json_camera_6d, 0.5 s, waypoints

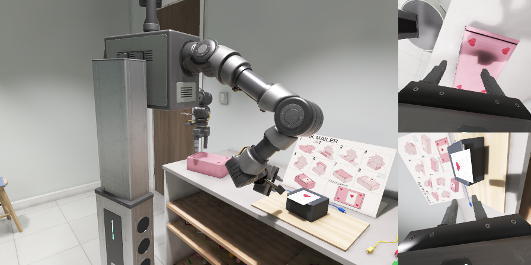R 305 204 970, 64 36 68, -39 91 -12, 33. L 12 90 1427, -2 98 21, 54 -17 83, 80. Base. Camera 542, 2 -98 -22
{"right": {"position": [0.305, 0.204, 0.970], "rotation": [0.660, 0.189, -0.727, -0.391, 0.913, -0.118], "gripper": 0.033}, "left": {"position": [0.012, 0.090, 1.427], "rotation": [-0.844, -0.128, 0.522, 0.537, -0.173, 0.826], "gripper": 0.080}, "base": [0.000, 0.000, 0.000]}

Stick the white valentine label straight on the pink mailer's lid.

{"right": {"position": [0.339, 0.242, 0.939], "rotation": [0.558, 0.191, -0.807, -0.303, 0.953, 0.016], "gripper": 0.033}, "left": {"position": [0.024, 0.066, 1.465], "rotation": [-0.844, -0.131, 0.521, 0.536, -0.182, 0.824], "gripper": 0.026}, "base": [0.000, 0.000, 0.000]}
